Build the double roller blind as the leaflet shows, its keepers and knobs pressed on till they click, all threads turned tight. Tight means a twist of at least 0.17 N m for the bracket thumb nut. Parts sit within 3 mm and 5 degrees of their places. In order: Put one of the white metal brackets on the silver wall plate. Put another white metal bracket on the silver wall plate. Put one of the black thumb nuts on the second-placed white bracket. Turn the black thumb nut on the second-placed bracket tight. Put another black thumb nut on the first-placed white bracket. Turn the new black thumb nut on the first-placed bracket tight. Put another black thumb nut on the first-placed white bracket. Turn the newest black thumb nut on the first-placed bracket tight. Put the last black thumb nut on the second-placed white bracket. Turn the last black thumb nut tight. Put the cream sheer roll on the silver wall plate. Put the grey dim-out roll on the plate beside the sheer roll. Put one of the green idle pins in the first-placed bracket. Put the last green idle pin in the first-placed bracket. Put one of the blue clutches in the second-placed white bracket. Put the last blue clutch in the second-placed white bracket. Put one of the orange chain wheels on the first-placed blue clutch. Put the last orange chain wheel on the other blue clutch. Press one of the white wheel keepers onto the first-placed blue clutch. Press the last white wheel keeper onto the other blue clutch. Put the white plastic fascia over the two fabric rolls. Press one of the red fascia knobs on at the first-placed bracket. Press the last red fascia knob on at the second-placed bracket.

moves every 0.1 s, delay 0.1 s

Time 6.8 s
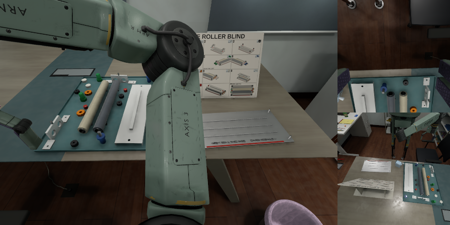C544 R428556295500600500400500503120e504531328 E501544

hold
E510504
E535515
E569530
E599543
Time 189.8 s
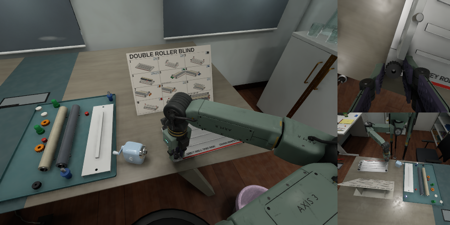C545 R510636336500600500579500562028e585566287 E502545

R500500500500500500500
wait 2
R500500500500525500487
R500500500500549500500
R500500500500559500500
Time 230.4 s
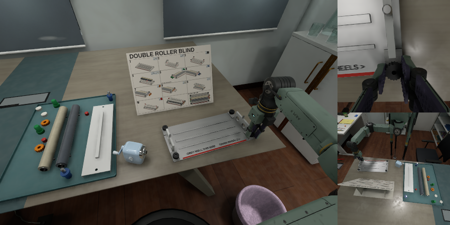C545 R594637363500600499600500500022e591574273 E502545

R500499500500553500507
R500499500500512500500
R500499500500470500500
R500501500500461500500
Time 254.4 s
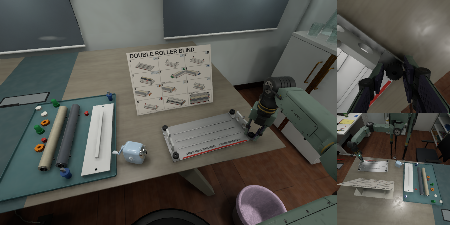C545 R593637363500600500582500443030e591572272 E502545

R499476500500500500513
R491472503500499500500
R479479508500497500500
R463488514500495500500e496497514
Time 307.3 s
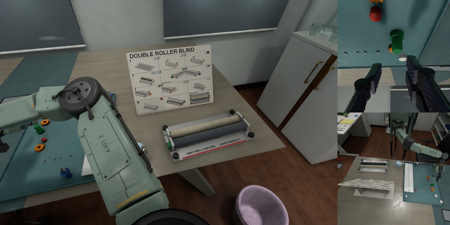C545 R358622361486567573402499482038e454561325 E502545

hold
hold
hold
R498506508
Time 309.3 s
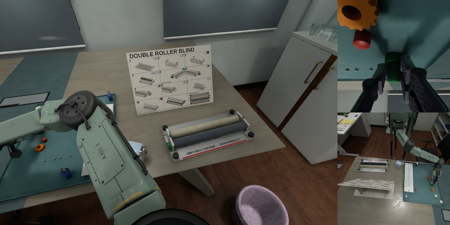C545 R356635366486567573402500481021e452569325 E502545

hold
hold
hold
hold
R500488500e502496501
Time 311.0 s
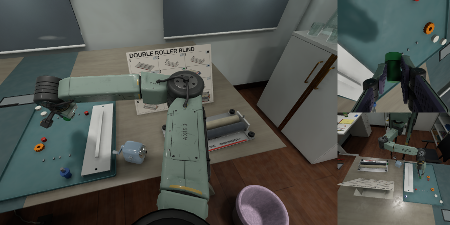C545 R406613369460582542419447525020e521567338 E502545

R558502504478511514500
R559504504477512513500
R558506504477512511500
R557508503477511510500
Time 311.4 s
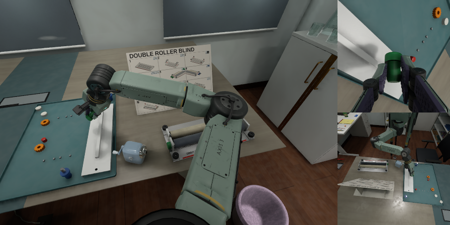C545 R431614371449583523436446555020e546578329 E502545

R558510503476511509500
R558511504475512508500e534530472
R557514504475511507500
R555517503475510506500
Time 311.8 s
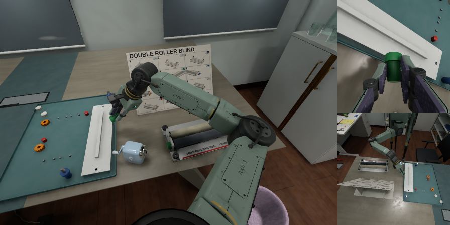C545 R455618372441581503453463580020e561590318 E502545

R554520503475510504500
R553523503476510503500
R549524503478509502500
R538520502483506501500
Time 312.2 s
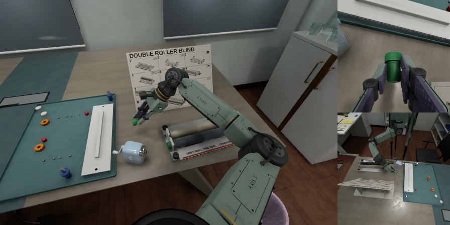C545 R477627373436575486467490594020e568597310 E502545

R524514501488504501500
R512507501494502500500
hold
hold
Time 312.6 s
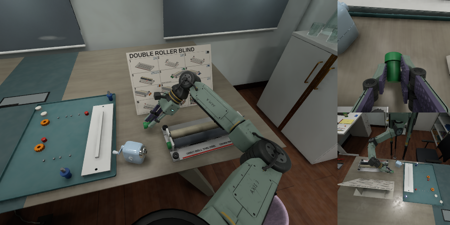C545 R483630374435573480471500596020e568598308 E502545

hold
R500506500
R500512500
R500514500
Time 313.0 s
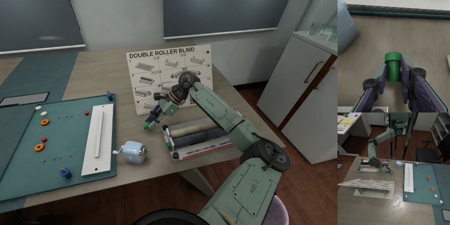C545 R483633374435573480470500596020e568599308 E502545

R500511500
R500507500
hold
hold
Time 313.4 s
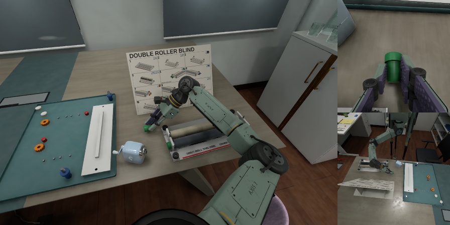C545 R483636374435573480471500596020e568601308 E502545

hold
R500500500
R500501500
R500502500
R500503500
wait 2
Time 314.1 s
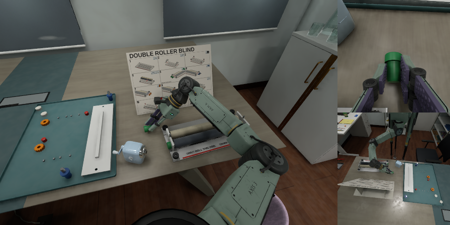C545 R483637374435573480471500596020e568601308 E502545

hold
R500501500
hold
R500502500
R500503500
R500500500
hold
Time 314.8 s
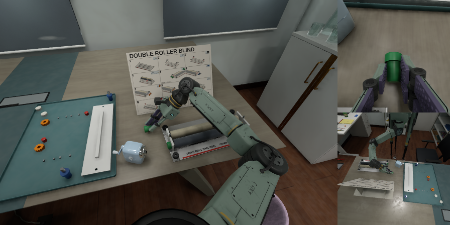C545 R483637374434573480471500596021e568602308 E502545

hold
hold
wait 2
R500500500500500500513
hold
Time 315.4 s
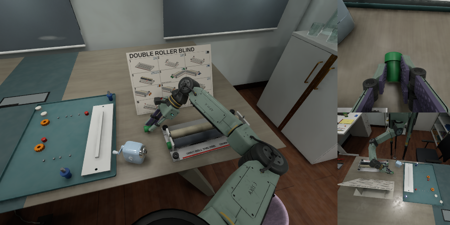C545 R483637374435573480471500596021e568601308 E502545

hold
hold
hold
hold
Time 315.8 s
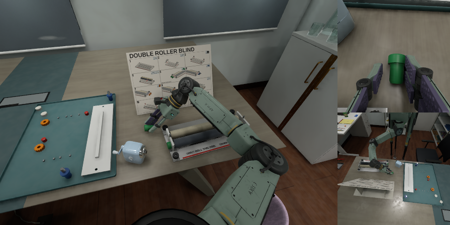C545 R483637374435573480471500596034e568601308 E502545

R503490501
R504480501500500498512
R500478500503500490500
R492484497506500481500
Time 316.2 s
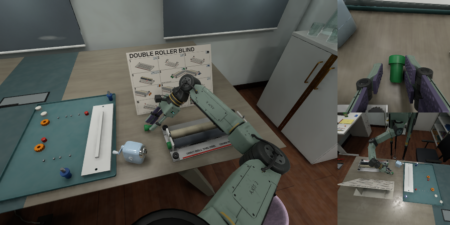C545 R484632374437575480471500596038e568596309 E502545

R486488496508500474500
R483492495509500470500
R483493495510500469500
R484494495509499471500
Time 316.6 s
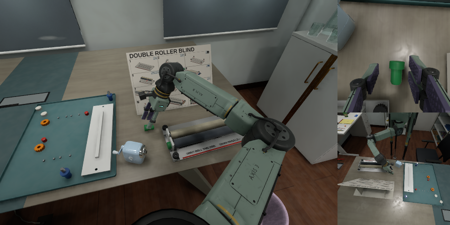C545 R478627372470595491471500596046e562575319 E502545

R488495496507500478500
R491496497505500484500
R496498499503500492500
hold
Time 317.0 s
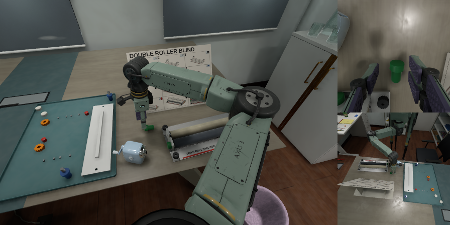C545 R474625371500600500470500596046e552564325 E502545

hold
R501510503499503501500
R501520507499506500500
R500523506500506500500
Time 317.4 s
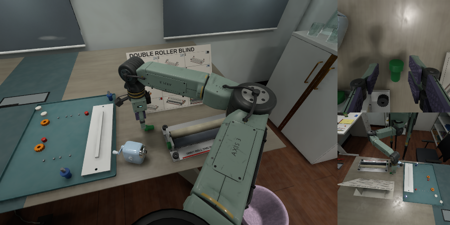C545 R474628372500600500474500596046e551566326 E502545

R500519502
R500516500
R500514500
R500509500
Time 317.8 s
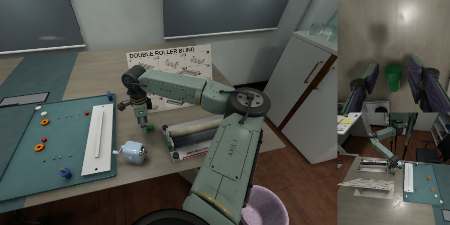C545 R474636373500600500477500597046e551569327 E502545

hold
hold
R500500500500500500460
R500500500500500500460
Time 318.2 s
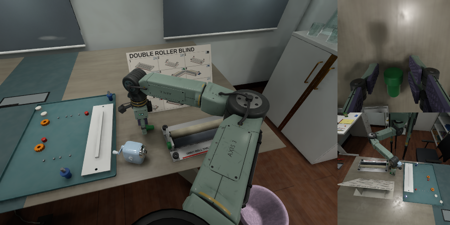C545 R474637373500600500477500597045e551570326 E502545

R500500500500500500460
R500500500500500500460
hold
hold
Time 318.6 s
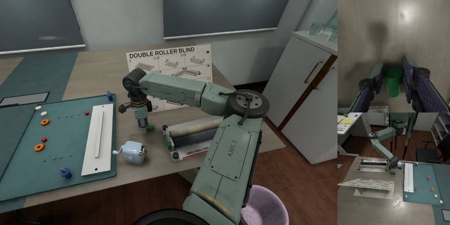C545 R474637373500600500477500597028e551570326 E502545

hold
hold
hold
hold
R501491499
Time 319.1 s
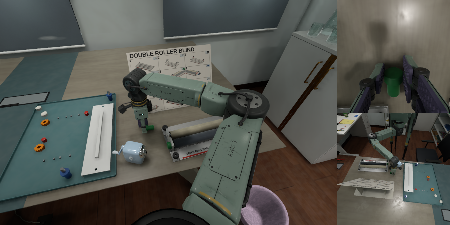C545 R474637373500600500477500597028e551570326 E502545

R503482495500499499500
R511482484501498496500
R518490472502497494500
R523495466502496493500
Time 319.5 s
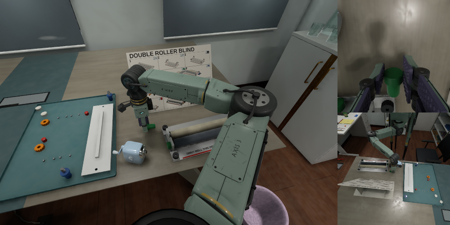C545 R478631366505600502475499597028e555564323 E502545

R523496466501496492500
R518497474500497493500
R512499483500498495500
R506500492
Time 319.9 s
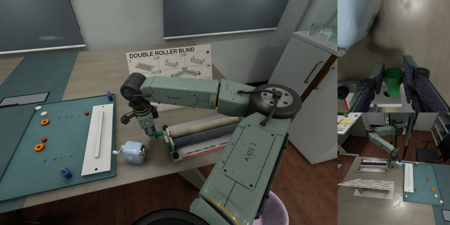C545 R486630355514599505470500595028e561560318 E502545

hold
hold
hold
R501508500
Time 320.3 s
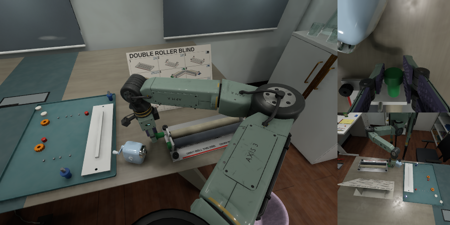C545 R486630354514599504470500595028e561559318 E502545

R502515501500501499500e500509502
R505514502e501510501
R507508503
R506503502
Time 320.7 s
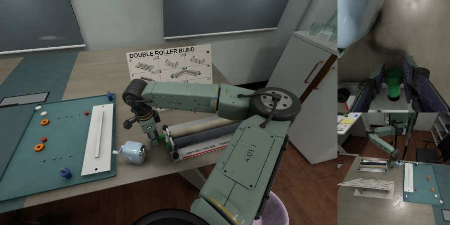C545 R488635355515599504471501596028e561563318 E502545

hold
hold
hold
R501500500
R503500501
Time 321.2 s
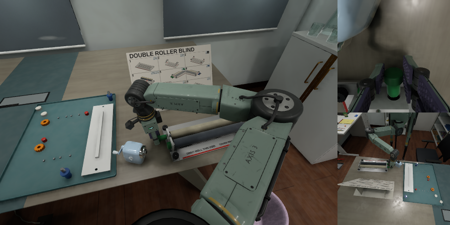C545 R489636355515599504471501596028e562563318 E502545

R505500502
R505500502
R505500502
R505500501
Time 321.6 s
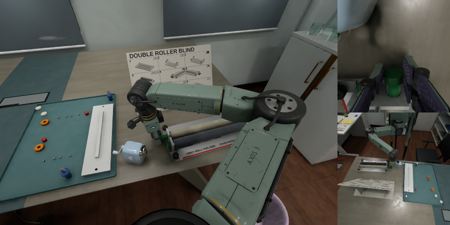C545 R491636356515599504471501596028e563563317 E502545

R505500501
R505500501
R506500502
R506500502
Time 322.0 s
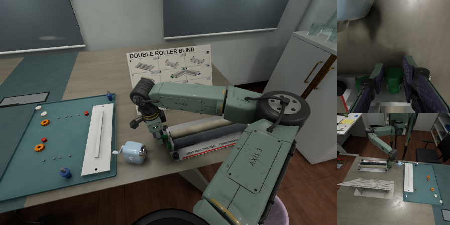C545 R493636357515599504471501596028e565563315 E502545

R505500502
R504500502
R504499501
hold
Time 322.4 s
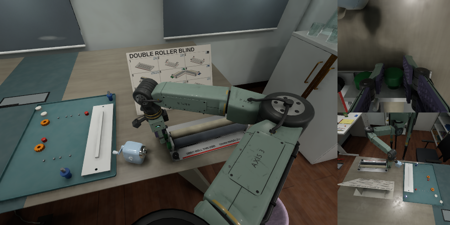C545 R495636357515599504471501596028e566563314 E502545

hold
R500500500
hold
R500500500501500499510
R500500500501500500506
R500500500500500500500
